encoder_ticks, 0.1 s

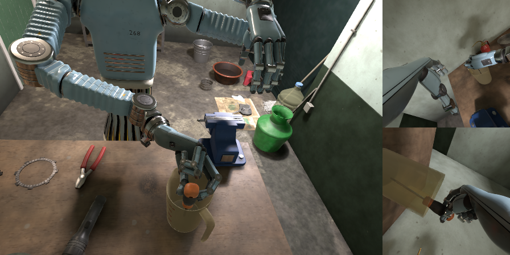R joints 79 19 -82 79 -12 -42 19, 662 196 195, 94 -24 -23, 25 97 1, 26, tips 17 69 126, 26 113 128, 7 110 127, -10 64 58, -22 63 51. L joints 23 78 27 123 77 -96 32, 436 349 369, 0 0 -100, -100 0 0, 108, tips 16 -23 126, 25 -155 127, 6 -155 127, -11 -156 122, -28 -156 103. Torso joints 456. Camera 920 112 631, -72 17 -68, 11 99 13
2949,2259,1113,2946,1913,1575,2269,26,17,69,126,26,113,128,7,110,127,-10,64,58,-22,63,51,2312,2941,2356,3447,2919,957,2414,108,16,-23,126,25,-155,127,6,-155,127,-11,-156,122,-28,-156,103,456

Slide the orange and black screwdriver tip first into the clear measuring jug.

2937,2252,1112,2935,1896,1582,2276,11,19,88,122,24,96,124,6,97,123,-10,64,57,-21,63,51,2315,2943,2356,3446,2922,955,2414,108,16,-23,126,25,-155,127,6,-155,127,-11,-156,122,-28,-156,103,454
